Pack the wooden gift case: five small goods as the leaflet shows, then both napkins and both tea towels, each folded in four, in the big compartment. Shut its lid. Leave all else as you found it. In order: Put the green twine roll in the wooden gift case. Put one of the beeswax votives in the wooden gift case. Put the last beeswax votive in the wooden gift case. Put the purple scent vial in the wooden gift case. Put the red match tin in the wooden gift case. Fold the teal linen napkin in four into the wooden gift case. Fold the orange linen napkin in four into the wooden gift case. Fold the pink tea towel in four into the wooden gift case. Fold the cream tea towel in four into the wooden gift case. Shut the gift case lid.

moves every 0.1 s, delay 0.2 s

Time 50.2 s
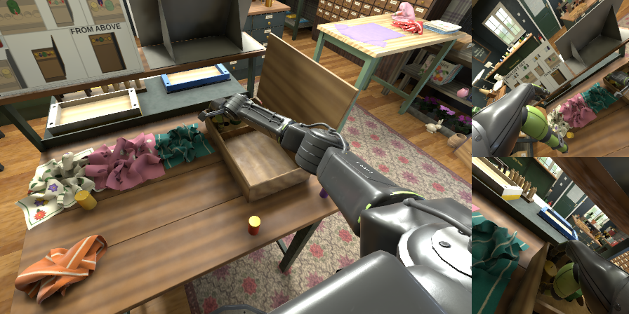C547 R487635420490597524461474588049t515515624i524579625m506579625r490539566l479539559e554584331 L437511345500600499542499409096t515512623i521394624m504394625r487393622l472396602e421502265 E475548

R493461489501497499500e504483507
R486469480502494498500
R479479473503491496500
R475488468503489495500
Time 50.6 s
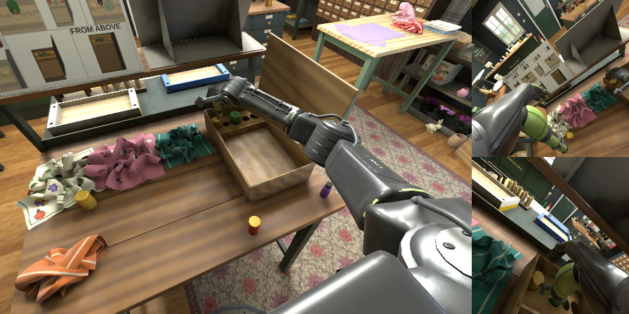C547 R486619418490596525459474587050t515515624i524579625m506579625r490540566l479539559e559579333 L437511345500600499542499409096t515512623i521394624m504394625r487393622l472396602e421502265 E475548

R472492466503488495500
R472494466503488495500
R472495465503488495500
R472495466503488495500
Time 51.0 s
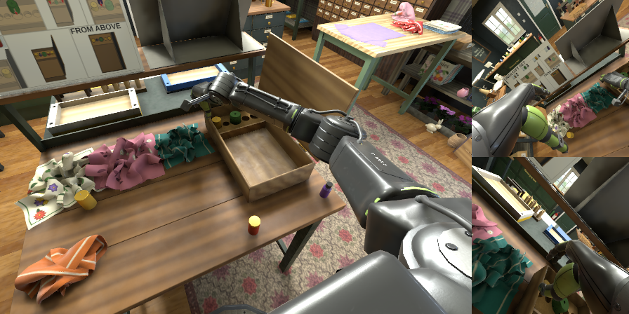C547 R475612405492596528445473579050t515515624i524579625m506579625r490540566l479539559e560578333 L437511345500600499542499409096t515512623i521394624m504394625r487393622l472396602e422502265 E475548

R472496467504488496500e481495502
R470497467504488496500
R470499468504488497500
R469501469505489498500
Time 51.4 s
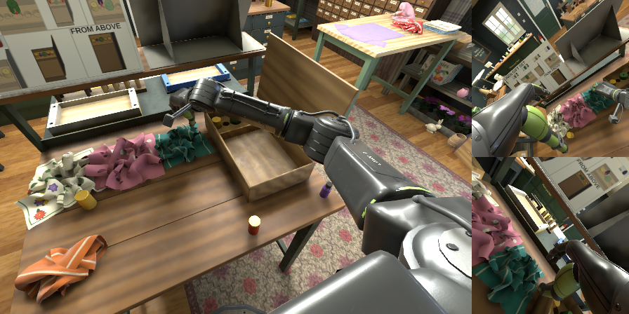C547 R462610391494595532430473566050t515515624i524579625m506579625r490540566l479539559e557578334 L437511345500600499542499409096t515512623i521394624m504394625r487393622l472396602e422502266 E475548

R468502470505489499500
R468502470505489499500
R468502471506489499500
R467502470506488499500e469497496
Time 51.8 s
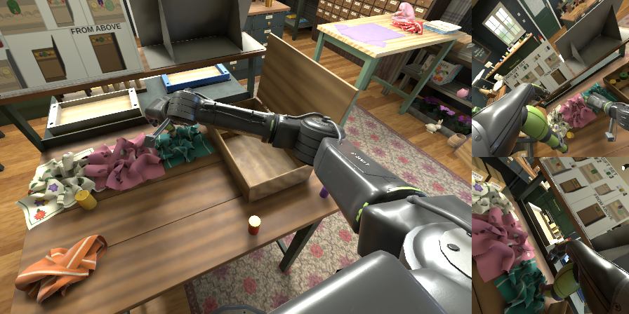C547 R448609378492592537419472551050t515515624i524579625m506579625r490540566l479539559e549579333 L437511345500600499542499409096t515512623i521394624m504394625r487393622l472396602e422502266 E475548

R468503471505488498500
R468502471505489498500
R468502471505489499500
R468501471506489499500
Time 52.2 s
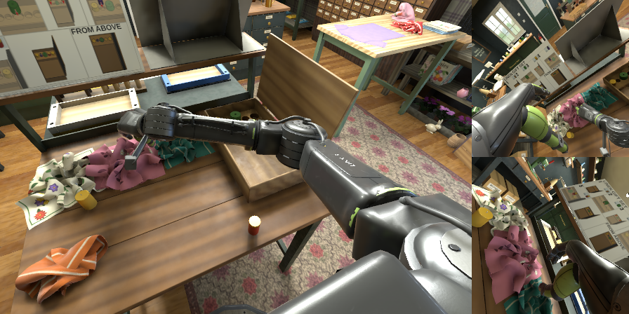C547 R433610366487589543411471534050t515515624i524579625m506579625r490540566l479539559e540579332 L437511345500600499542499409096t515512623i521394624m504394625r487393622l472396602e422502266 E475548

R468501470506489499500
R468502470505489499500
R468502471505488498500e464491487
R468502471506488498500e463487487
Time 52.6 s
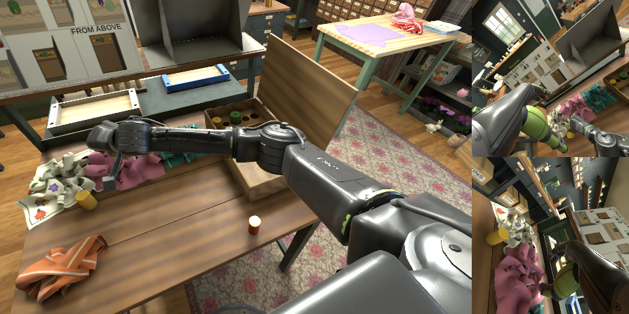C547 R418611354482586548406471516050t515515624i524579625m506579625r490540566l479539559e529579328 L437511345500600499542499409096t515512623i521394624m504394625r487393622l472396602e422502266 E475548

R468504471506488499500e463483486
R471509473505489499500e464487483
R477520480503493500500e469499479
R484531487502497500500
